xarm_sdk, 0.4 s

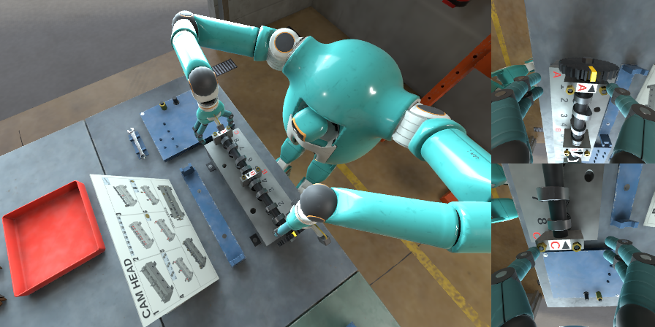R 363 -249 159, -1 0 -100, 97 -25 -1, 98, tips 0 -60 145, 12 56 147, -12 55 146. L 424 149 159, 0 -1 -100, 97 -25 1, 99, tips 0 60 145, 12 -56 147, -12 -55 146. Base. Camera 597 123 822, -29 -29 -91, -68 73 -1
right.set_servo_cartesian([363.3, -249.0, 158.7, -179.7, 0.2, 75.4])
right.set_gripper_position(663)
right.move_thumb(0.0, -60.0, 144.7)
right.move_index(11.5, 55.6, 146.7)
right.move_middle(-11.5, 55.3, 146.3)
left.set_servo_cartesian([424.0, 148.9, 159.3, 179.6, 0.2, 75.8])
left.set_gripper_position(665)
left.move_thumb(0.0, 60.4, 144.8)
left.move_index(11.5, -55.7, 146.7)
left.move_middle(-11.5, -54.9, 146.3)
base.move(0.0, 0.0, 0.0)

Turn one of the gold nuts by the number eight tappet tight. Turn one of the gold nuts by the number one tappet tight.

right.set_servo_cartesian([350.4, -239.2, 158.5, -180.0, -0.1, 75.1])
right.set_gripper_position(638)
right.move_thumb(0.0, -55.7, 145.6)
right.move_index(11.5, 56.0, 146.7)
right.move_middle(-11.5, 55.7, 146.3)
left.set_servo_cartesian([437.1, 137.8, 158.0, 180.0, 0.4, 75.4])
left.set_gripper_position(636)
left.move_thumb(0.0, 56.4, 145.0)
left.move_index(11.5, -56.0, 146.3)
left.move_middle(-11.5, -55.2, 146.2)
